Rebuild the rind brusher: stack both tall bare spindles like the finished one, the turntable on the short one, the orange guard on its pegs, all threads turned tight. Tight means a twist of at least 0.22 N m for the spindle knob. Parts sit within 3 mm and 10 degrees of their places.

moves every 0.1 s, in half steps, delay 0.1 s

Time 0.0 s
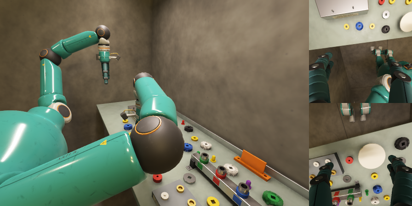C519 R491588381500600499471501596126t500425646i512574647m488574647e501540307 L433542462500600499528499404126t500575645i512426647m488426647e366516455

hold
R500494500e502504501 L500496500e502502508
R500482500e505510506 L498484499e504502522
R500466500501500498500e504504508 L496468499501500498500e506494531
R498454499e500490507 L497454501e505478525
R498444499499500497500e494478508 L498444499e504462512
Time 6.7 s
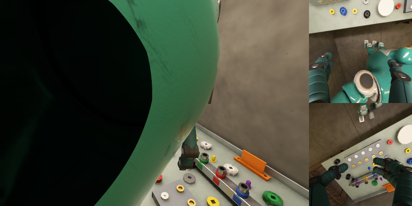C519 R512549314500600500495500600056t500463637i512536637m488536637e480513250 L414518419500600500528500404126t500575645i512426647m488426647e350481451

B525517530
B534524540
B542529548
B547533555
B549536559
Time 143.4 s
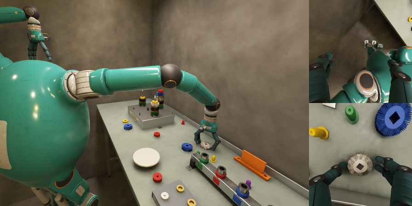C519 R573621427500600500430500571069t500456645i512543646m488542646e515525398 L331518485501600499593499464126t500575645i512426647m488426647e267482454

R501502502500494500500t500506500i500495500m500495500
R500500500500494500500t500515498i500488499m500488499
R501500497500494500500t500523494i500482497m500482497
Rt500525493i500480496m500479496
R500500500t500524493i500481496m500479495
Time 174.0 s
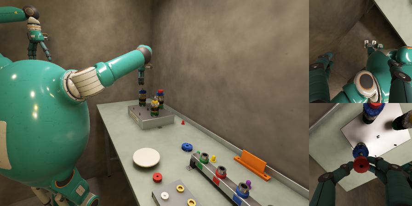C519 R477561536500600501496501400028t500478645i512523646m488523646e485510462 L331518485501600499593499464126t500575645i512426647m488426647e267481453

R503532501e507512500
R500530500e506514501
R500516500e504506499
hold
hold
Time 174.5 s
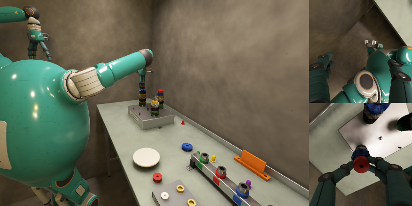C519 R479568537500600501496501400028t500478645i512523646m488523647e486512462 L331518485501600500593499464126t500575645i512426647m488426647e267481453

hold
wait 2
R500504500
R500510500
R500514500
R501514502500506500500
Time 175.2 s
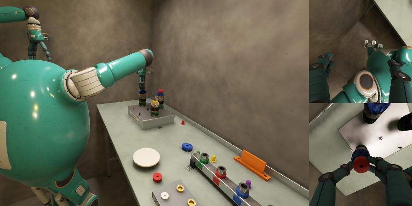C519 R479570536500600501496501400028t500478645i512523646m488523647e486513462 L331518485501600499593499464126t500575645i512426647m488426647e267481453

R501508502500546500500
R503504501500588500500
R503504501501606502500t500516494i500488496m500487496e497490499
R503504501501610502500t500518493i500487496m500485495
R503504501500612500500i500486496
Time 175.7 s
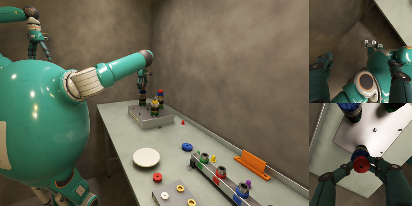C519 R479571536500600501446501416028t500478645i512523646m488523646e486513461 L331518485501600499593499464126t500575645i512426647m488426647e267481453

R501504502498610501500t500518493e495490503
R501504502500610500500t500519493m500484495
R501502502500610500500
R501502502500610500500e493490500
R501504502500610500500
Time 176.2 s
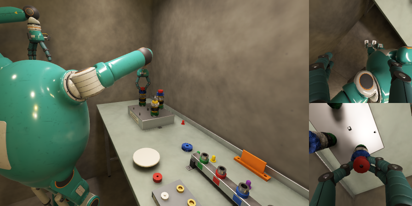C519 R479571536500600500400500504027t500478645i512523646m488523646e485510462 L331518485500600499593499464126t500575645i512426647m488426647e267481453

R501504502500610500500e493488500
R501504502500610500500
R501502502500610500500
R501502502500602500500e493488500
R502504503500564500500
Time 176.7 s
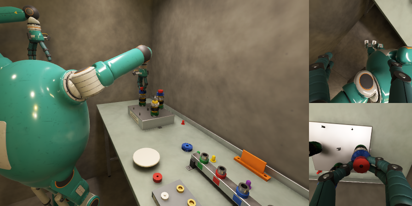C519 R479571536501600499452501588028t500478645i512522646m488523646e484508462 L331518485501600499593499464126t500575645i512426647m488426647e267481453

R502502503500524500500
hold
hold
R501502502502514499500
R500502500502536499500t500519493m500486496
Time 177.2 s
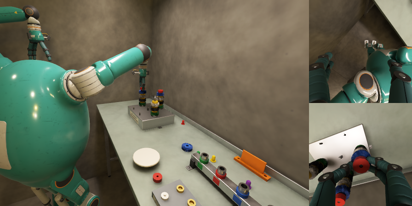C519 R479571535500600499479501598027t500478645i512522646m488523646e483506462 L331518485501600499593499464126t500575645i512426647m488426647e267481453

R498504501500566500500
R498504501500594500500e489490502
R498502501501608502500
R498502501501610502500e489486502
R499504503498608501500t500513495i500491497m500490497
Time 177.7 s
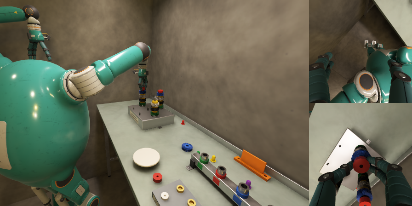C519 R479571535500600500546500589028t500478645i512522646m488523646e482504461 L331518485501600500593499464126t500575645i512426647m488426647e267481453

R498502504498610501500t500514495i500490497m500488497
R498502504500610500500t500516494i500489497m500487496e488486500
R499502503500608500500t500519493i500487496m500485495
R499502503500610500500
R501502504501610502500i500486496e500500500
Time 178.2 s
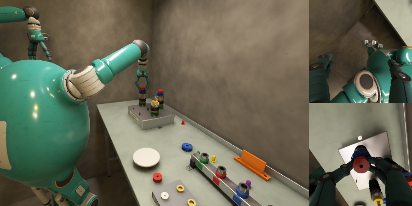C519 R478571536500600499600501507028t500478645i512522646m488523646e479501462 L331518485500600499593499464126t500575645i512426647m488426647e267481453

R501502504501610502500e504506499
R501502504500610500500
R501502504500610500500
R501502504500602500500
R501502502500562500500
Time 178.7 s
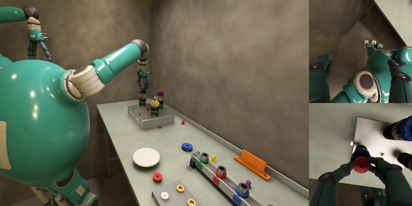C519 R478571536500600500556500417027t500478645i512523646m488523646e478501462 L331518485501600499593499464126t500575645i512426647m488426647e267481453

R501502502500522500500
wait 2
Rt500509497i500493498m500492498
R499500503t500501500i500499500m500499500
Rt500498500i500501500m500501500
R501498502501492502500t500497500i500502500m500502500
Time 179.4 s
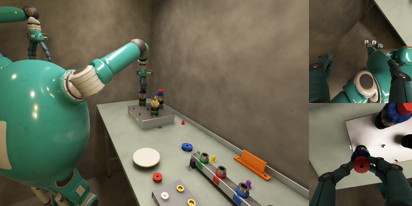C519 R478571536500600500531500405030t500477645i512524647m488525647e477500463 L331518485501600499593499464126t500575645i512426647m488426647e267481453

R500498500500454500500t500496500i500503500m500503500e502498499
R500500500502412499500t500493500i500506500m500506500
R500500500502394499500i500505500m500505500
R502496499500392500500t500495500m500503500e509512499
R502500499499390498500
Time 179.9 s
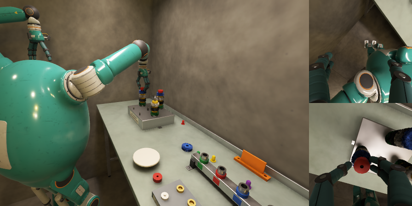C519 R479571536499600500582501443043t500470645i512530647m488530647e479501462 L331518485501600499593499464126t500575645i512426647m488426647e267481453

R498502501500390500500
R500504500500390500500e507512500
R502500499500390500500
R500498500500390500500
R500502500499392498500
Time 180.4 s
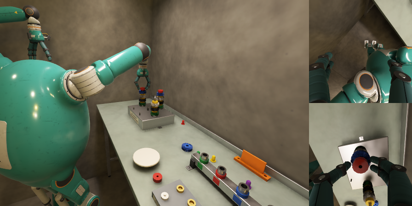C519 R479571536499600499591501542045t500469645i512530647m488531647e481505462 L331518485501600499593499464126t500575645i512426647m488426647e267481453

R500500500502390499500e506506498
R500500500500390500500
R500498500500390500500
R500500500500390500500e506508498
R502500499500390500500
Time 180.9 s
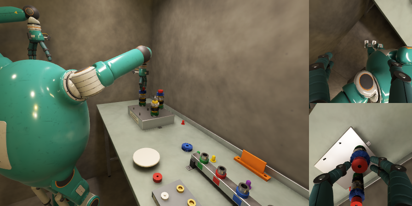C519 R478571536500600499510501600045t500468645i512530647m488531647e483508462 L331518485501600499593499464126t500575645i512426647m488426647e267481453

R500500500502390499500
R500500500502390499500e505506497
R501500497499390498500
R499500498499390498500
R500502500499392498500
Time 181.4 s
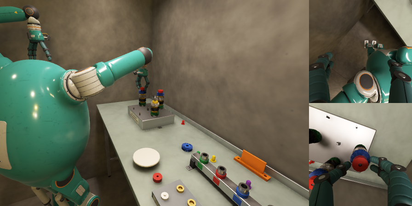C519 R479570536501600500419501559045t500468645i512530647m488531647e485510461 L331518485501600500593499464126t500575645i512426647m488426647e267481453

R500500500500392500500e504506499
R500498500500390500500
R500498500500390500500
R502500499500390500500e504506499
R502502499500390500500
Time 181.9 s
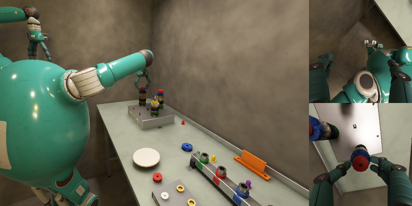C519 R479570536500600500408500461045t500468645i512530647m488531647e486513462 L331518485501600499593499464126t500575645i512426647m488426647e267481453

R500500500502390499500t500504500i500496500m500496500
R500498500502390499500t500511500i500489500m500488500e502504499
R500500500500398500500t500506499i500495499m500495499
R500500500500436500500t500502500i500498500m500498500
R499506498t500502500i500499500m500498500
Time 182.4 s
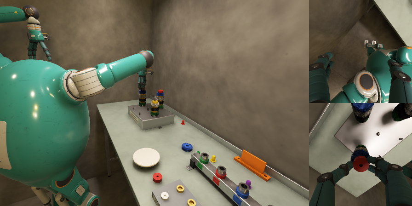C519 R479570536499600501480501402032t500475645i512523646m488524646e487515461 L331518485501600500593499464126t500575645i512426647m488426647e267481453

R499504498500496500500t500512497i500491498m500491498
R500502500500506500500t500522492i500484495m500483495
R500502500500544500500t500526489i500482493m500481493
R499502498500582500500t500524490i500484494m500482494e497490499
R497500499500600500500t500523491i500484495
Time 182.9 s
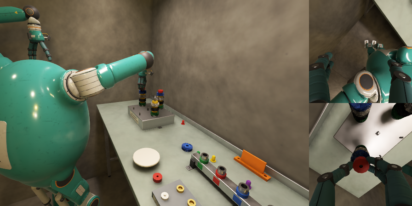C519 R479571536500600501463501407027t500477645i512521645m488522646e487515461 L331518485501600499593499464126t500575645i512426647m488426647e267481453

R497500499498604501500
R498500501498602501500e497492502
R498500501500602500500
R498500501500604500500
R498500501500604500500e493490500
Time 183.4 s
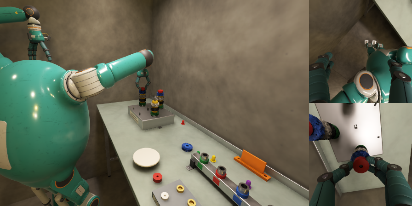C519 R479571536501600500403501477027t500477645i512521646m488522646e487513461 L331518485500600499593499464126t500575645i512426647m488426647e267481454

R498500504500604500500
R498500504501604502500
R499500503501604502500t500522492i500485495m500483494e496490501
R499500503500602500500
R501500504500602500500t500521492
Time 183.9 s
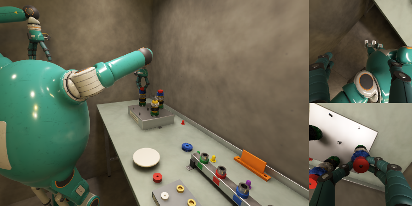C519 R479571535500600499427501568027t500477645i512521646m488522646e485511461 L331518485501600499593499464126t500575645i512426647m488426647e267481453

R501500504500604500500e493490500
R501500504502604499500
R502500503502604499500
R502500503501604502500e493490500
R502500503501604502500
